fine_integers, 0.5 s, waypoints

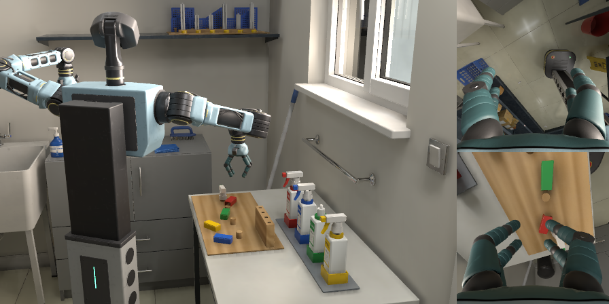R 468 -313 167, -5 -2 -100, -12 99 -2, 37, tips 19 -27 131, 19 27 131, -19 27 131, -19 -27 131. L 342 410 436, 0 0 -100, 0 -100 0, 112, tips 19 66 131, 19 -66 131, -19 -66 131, -19 66 131. Base. Camera -1424 -888 840, 91 30 -28, 31 -95 0
46809,-31311,16713,1841,-30798,293,3745,1854,-2664,13078,1857,2701,13090,-1857,2698,13108,-1857,-2725,13105,34163,40993,43576,-31409,5,21,11170,1857,6610,13104,1857,-6615,13100,-1857,-6614,13101,-1857,6613,13101,0,0,0

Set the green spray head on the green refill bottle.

52918,-22291,11916,7230,-29911,293,3755,1854,-2647,13070,1857,2662,13085,-1857,2716,13106,-1857,-2689,13101,34191,41105,43531,-31421,2,15,11170,1857,6610,13104,1857,-6615,13100,-1857,-6614,13101,-1857,6613,13101,-2,-1,0
